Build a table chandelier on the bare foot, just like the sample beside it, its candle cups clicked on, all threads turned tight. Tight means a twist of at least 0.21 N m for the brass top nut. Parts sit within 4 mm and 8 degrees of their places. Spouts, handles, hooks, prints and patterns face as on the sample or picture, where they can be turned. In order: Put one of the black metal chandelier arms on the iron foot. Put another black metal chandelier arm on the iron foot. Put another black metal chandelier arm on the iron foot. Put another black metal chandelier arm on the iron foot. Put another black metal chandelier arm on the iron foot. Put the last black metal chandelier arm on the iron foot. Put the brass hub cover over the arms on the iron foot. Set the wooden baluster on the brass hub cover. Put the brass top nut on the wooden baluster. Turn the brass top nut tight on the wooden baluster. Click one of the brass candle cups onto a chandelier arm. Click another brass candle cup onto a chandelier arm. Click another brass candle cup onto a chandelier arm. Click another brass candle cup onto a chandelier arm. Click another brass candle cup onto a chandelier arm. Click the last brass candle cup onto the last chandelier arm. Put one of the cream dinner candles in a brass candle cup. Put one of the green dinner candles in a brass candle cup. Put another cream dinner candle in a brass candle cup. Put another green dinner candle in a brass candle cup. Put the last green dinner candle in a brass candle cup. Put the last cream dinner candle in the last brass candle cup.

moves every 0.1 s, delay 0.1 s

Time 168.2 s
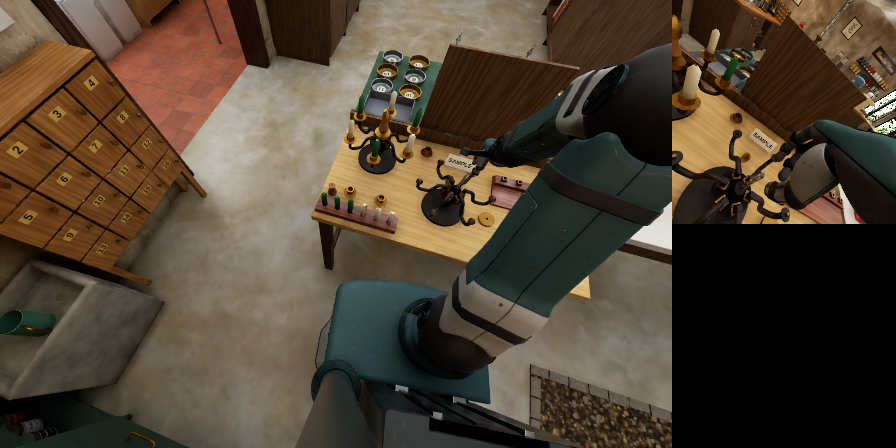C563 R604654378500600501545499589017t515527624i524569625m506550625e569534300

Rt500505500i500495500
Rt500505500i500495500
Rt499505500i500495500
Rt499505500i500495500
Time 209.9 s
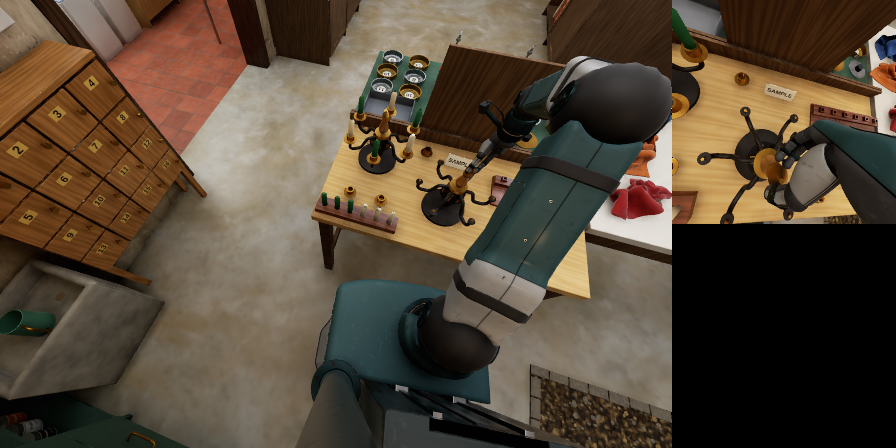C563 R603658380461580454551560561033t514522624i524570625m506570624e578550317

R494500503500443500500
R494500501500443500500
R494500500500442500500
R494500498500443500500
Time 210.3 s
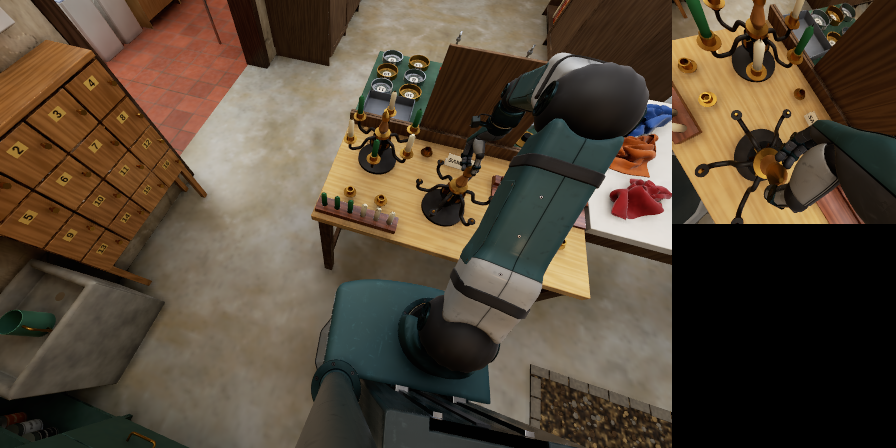C563 R602658380504580440495560580033t514522624i524570625m506570624e576552320

R494500497500443500500m500500501
R495500496500443500500m500501501
R496500495500442500500
R498499494499442500500t501500500
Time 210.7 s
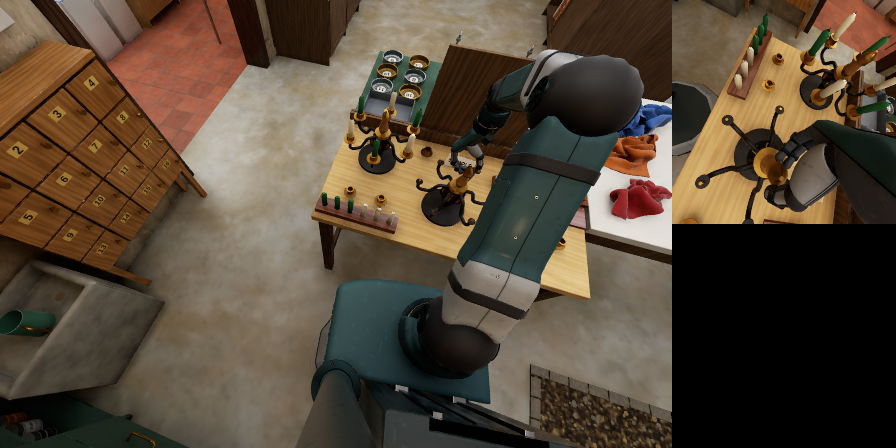C563 R602658379552580470431560540033t514523624i524571625m506570625e571548318

R499500494499442500500i500501500
R500500494500443500500
R501500494500443500500
R502500494500444500500i500499500
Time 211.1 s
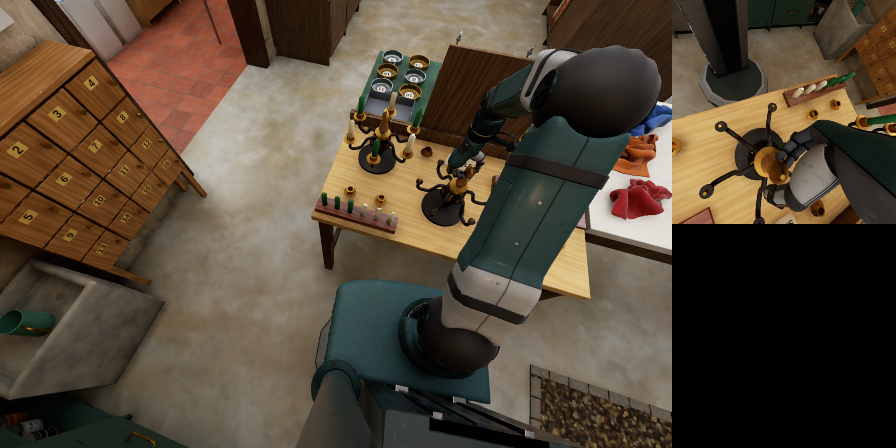C563 R602658379556580521425560472034t515522624i524572625m506571625e569544314

R503499495500449500500
R503499496500461500500
R503500498500474500500
R502500500499487500500
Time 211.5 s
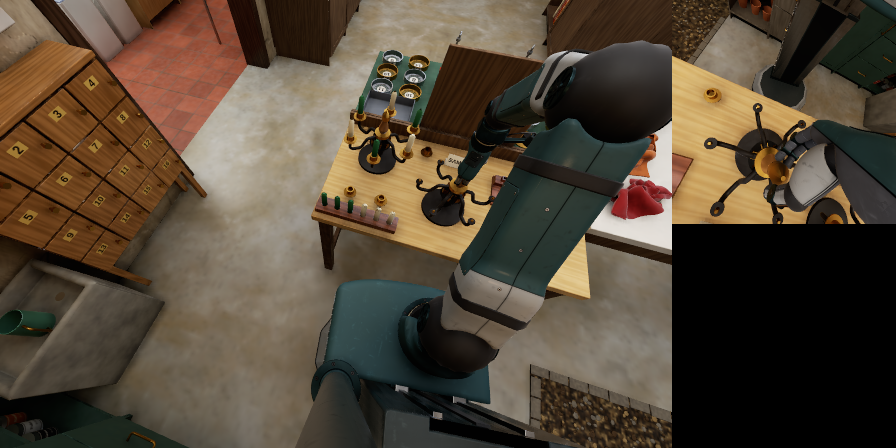C563 R602658378536580548452561436034t515523624i524571625m506571625e569541311

hold
R500500500500500500500
hold
hold
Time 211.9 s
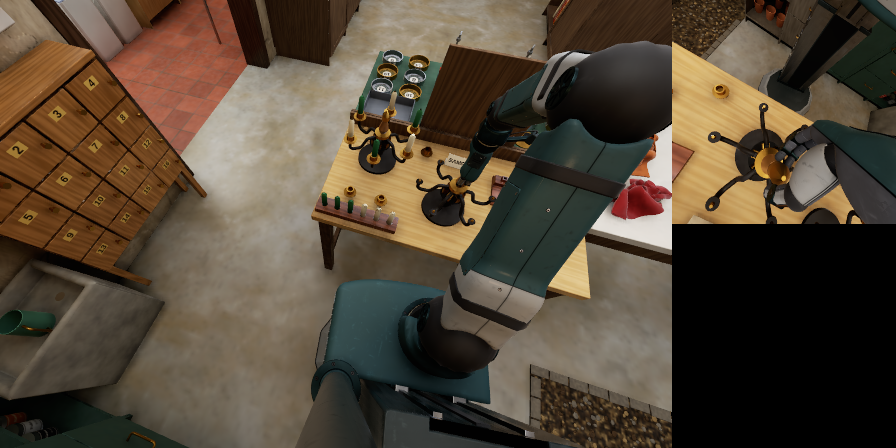C563 R602658378533580550457560433034t515523624i524571625m506571625e569541311

R499500501500509500500t500505500i500495500m500501500
R498500502500520500500
R498500503500534500500i500501500
R497500505500546500500t501500500i499498499
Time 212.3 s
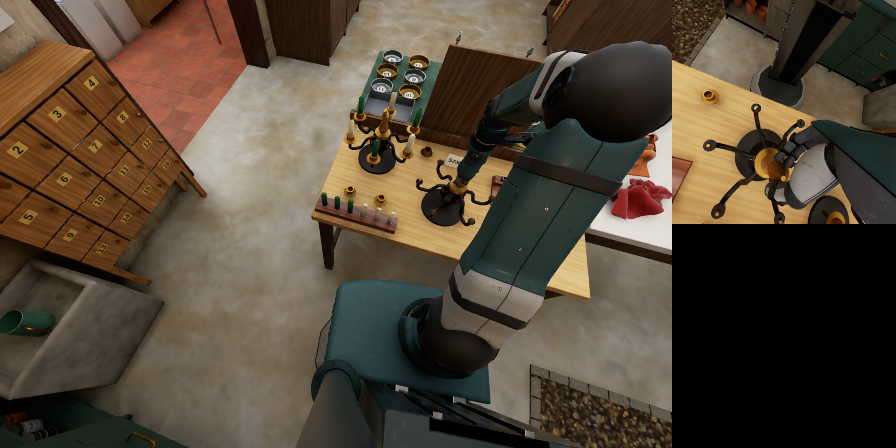C563 R602658378546580538439560449030t515526624i524570626m506572625e569542312

R497501506500553500500t501505499i499495499m500497500
R499501506500556500500t501511497i499491498m500494498
R500500507500558500500t501510498m500495499
R501500507500558500500t501510498
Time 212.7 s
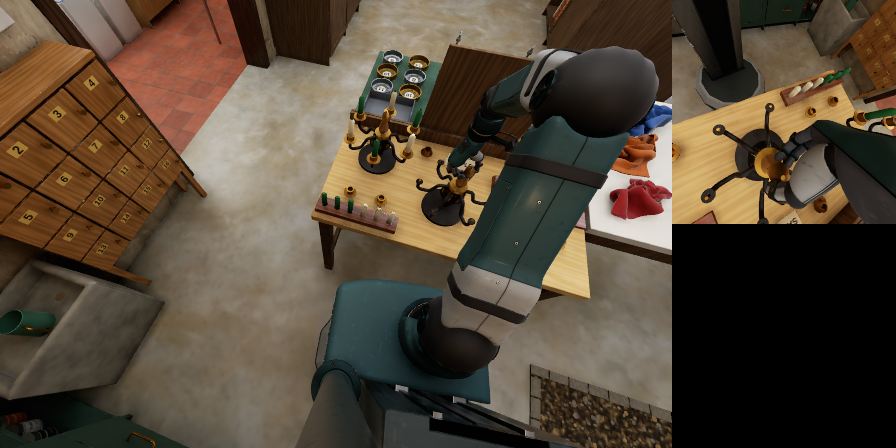C563 R602658379559580491421560511028t515527624i525569625m506570625e569547317

R503500507500557500500t501509498
R504500506500557499500t501511497
R505500505501558499500t501513497i498492499m500497499
R506500504501558499500t501515496i498491498m500496499
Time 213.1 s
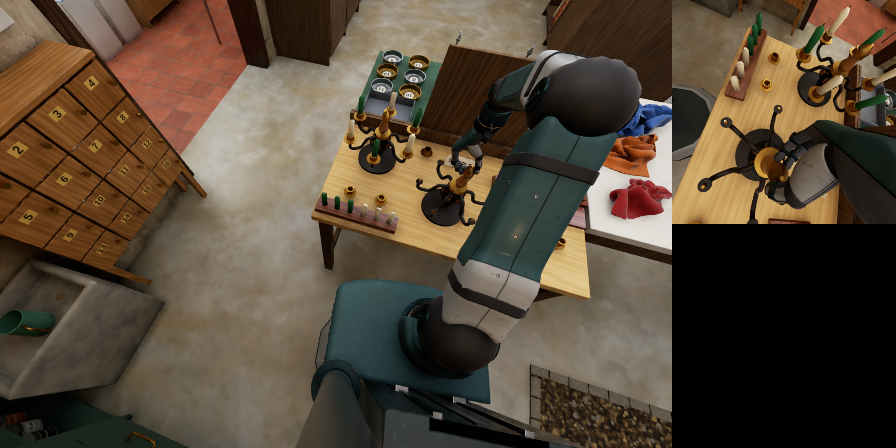C563 R602658379531580448458561568027t515526624i525569625m506569625e573551320

R507500503501557500500
R507500501500557500500m500497499
R507500500500558500500
R507500499501558500500
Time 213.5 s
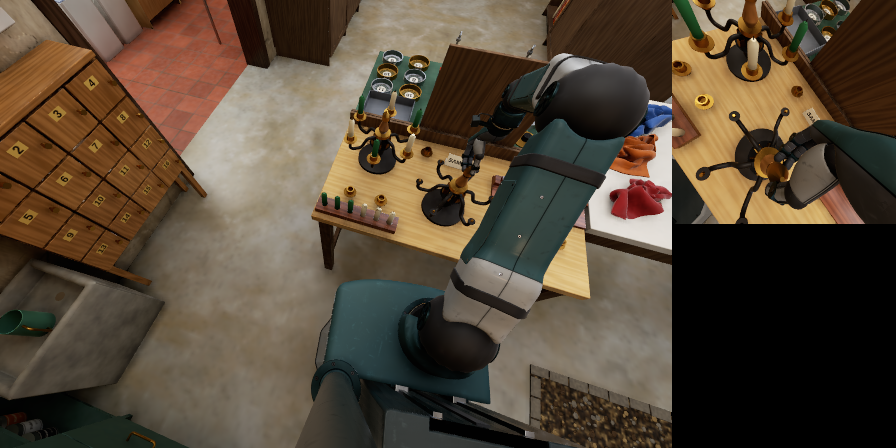C563 R603658379481579442525561575027t514526624i524568625m506568624e577552319

R506500497501557499500
R506500496500557500500
R505500495500558500500
R503500494500558500500
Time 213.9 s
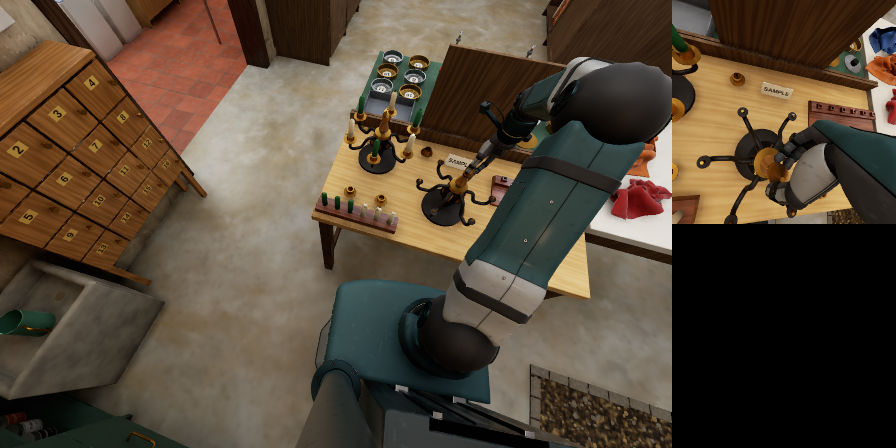C563 R603658379444580478574560530027t513526624i524566625m506568624e578548315

R502500494500558500500t504516496i499494499
R501500494500558500500
R499500494500558500500
R497500495500557500500t506516495
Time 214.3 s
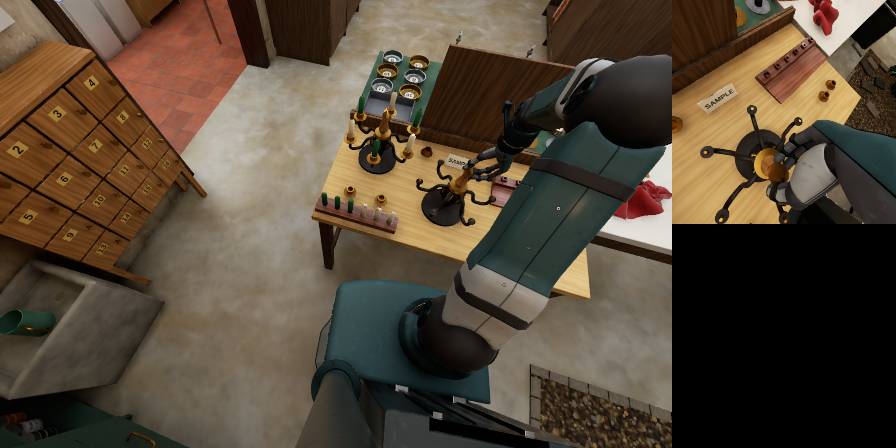C563 R603658379448580529570560462026t513526624i524566625m506569624e576543310

R496501495500557501500
R495501496500557501500
R494501497499556501500
R494501499499552501500
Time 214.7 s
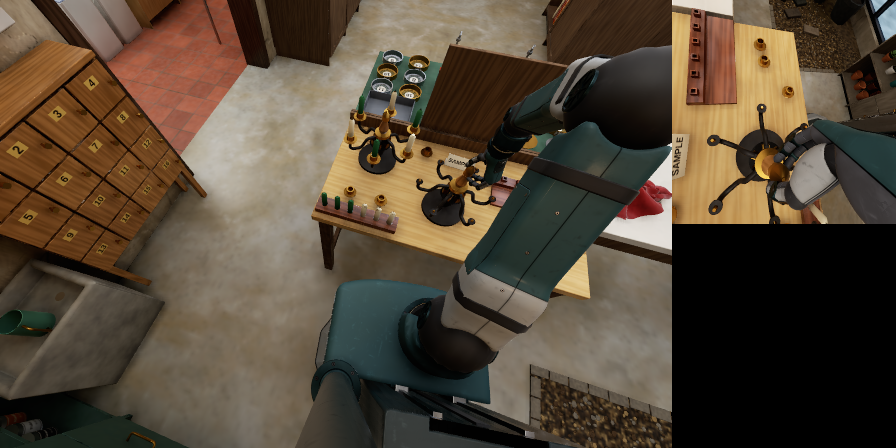C563 R603658378488580559517560422026t514527624i524567625m506570624e572541309

R495501500500540500500
R497501500500526500500
R498501500500513500500t503513497i498493498m500495499
hold
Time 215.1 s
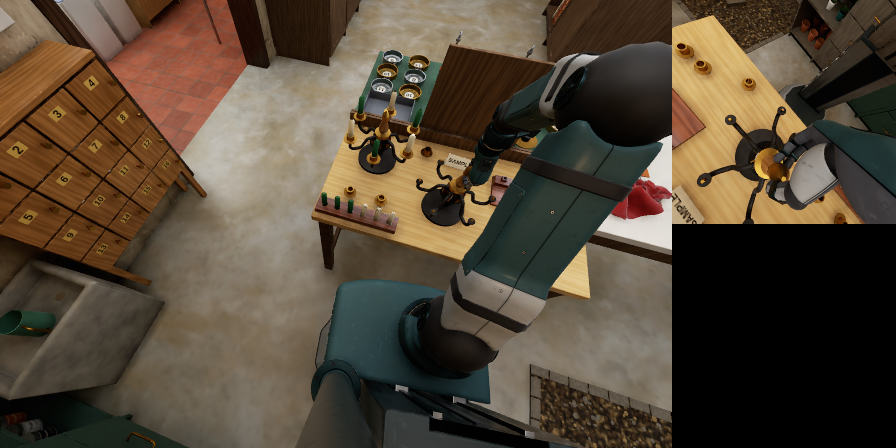C563 R602658378513580559482560422026t515528624i524567625m506570625e570540309

R500501500
hold
R500501501500498500500t502511498i499495499m500496499
R501501500500491500500t501504500i500498500m500499500
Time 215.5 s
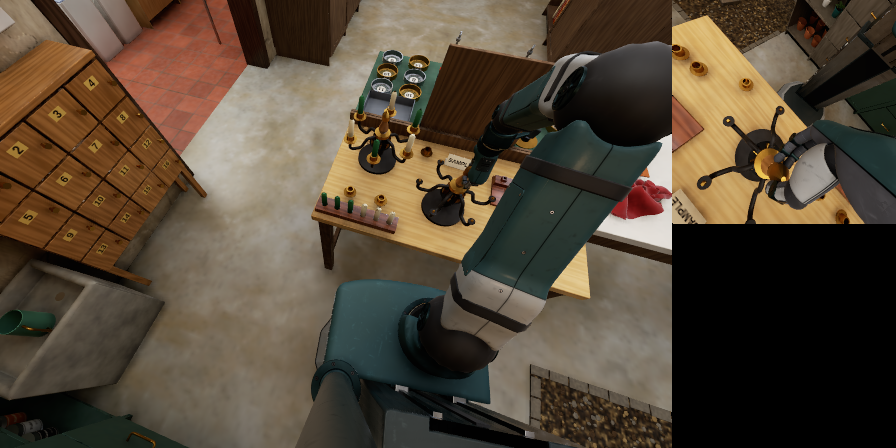C563 R602658378513580559483560422026t515527624i524567625m506570625e570541310

R502501500500481500500t500499500i500501500m500501500
R504501501500466500500t500498500i500502500m500503500
R506501501501453500500
R506501502501446500500
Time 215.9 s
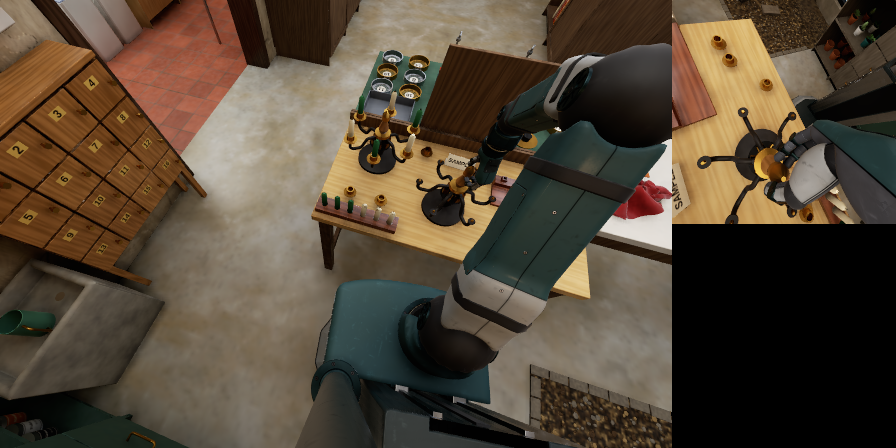C563 R603658378484580558521560423031t516525624i524569626m506572625e572541309

R505500503500443500500m500499500
R505500504500443500500m500498500
R504500505500442500500m500498500
R503500505501442500500t499500499
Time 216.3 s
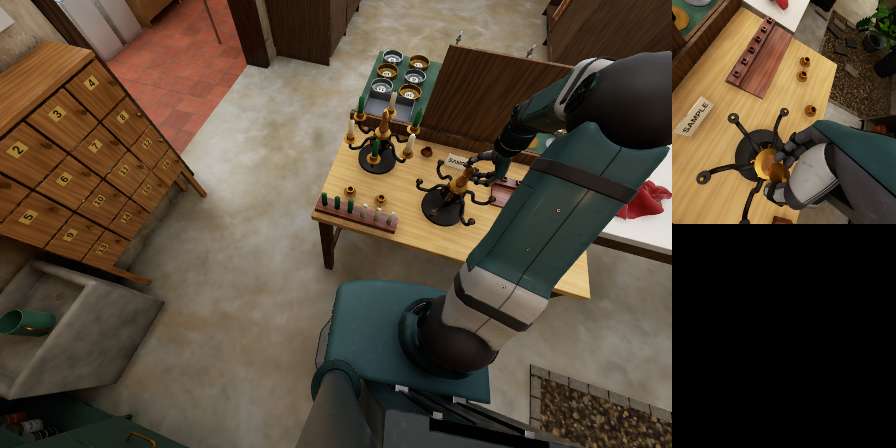C563 R603658379445580525572560466031t516524624i524569626m506571625e576544311

R501500506501443500500
R499500506500443500500
R498500506500443500500
R497501505500442500500
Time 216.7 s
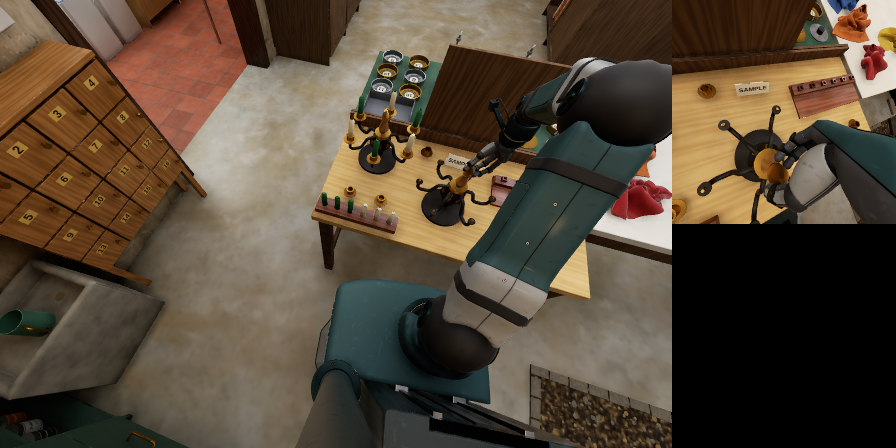C563 R603658379445580474572560534032t515523624i524569626m506570625e578549315

R496500505500442500500t499502500
R495500504500443500500
R495500503500443500500
R495500501500443500500t499503500
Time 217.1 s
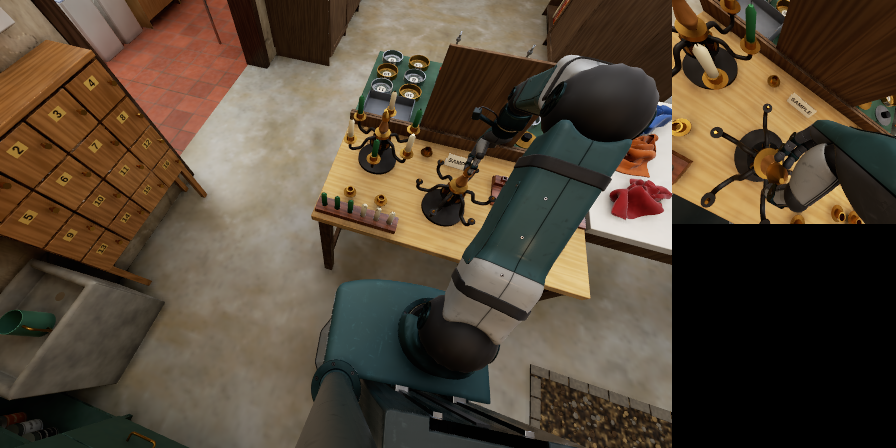C563 R603658380484580442520560577032t515523624i524569626m506570625e577552319

R494500500500442500500
R494500498500442500500
R494500497500443500500t500503499
R495500496500443500500
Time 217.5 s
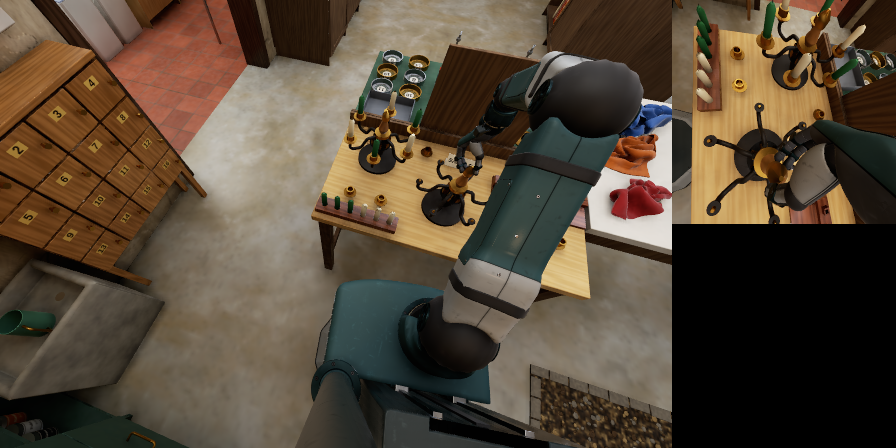C563 R602658379535580451454560565031t515525624i524570626m506570625e573550320

R496500495500443500500
R497500495500443500500
R498500494499442500500
R500500494499442500500t501501500
